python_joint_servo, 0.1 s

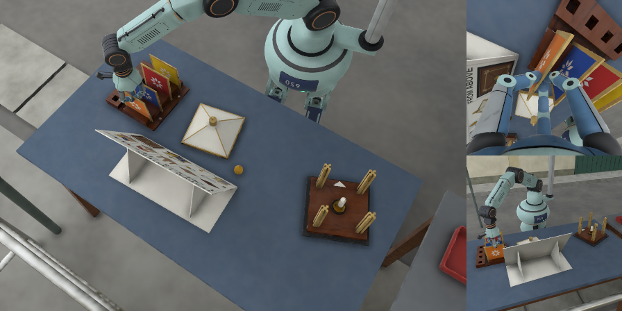R joints 54 54 62 5 62 139, 356 -530 148, -4 1 -100, -96 26 4, 0, tips 0 -13 145, 5 1 146, -5 1 146. Torso joints 290. Base. Camera 1073 67 1404, -43 -14 -89, -31 95 0
arm.servo_j([0.949, 0.950, 1.075, 0.079, 1.075, 2.423])
arm.gripper.move(0.000)
arm.move_thumb(0.000, -0.013, 0.145)
arm.move_index(0.005, 0.001, 0.146)
arm.move_middle(-0.005, 0.001, 0.146)
torso.move(0.290)
base.move(0.000, 0.000, 0.000)

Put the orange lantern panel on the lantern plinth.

arm.servo_j([0.946, 0.886, 1.106, 0.079, 1.106, 2.429])
arm.gripper.move(0.030)
arm.move_thumb(0.000, 0.008, 0.132)
arm.move_index(-0.027, -0.016, 0.118)
arm.move_middle(0.025, -0.014, 0.119)
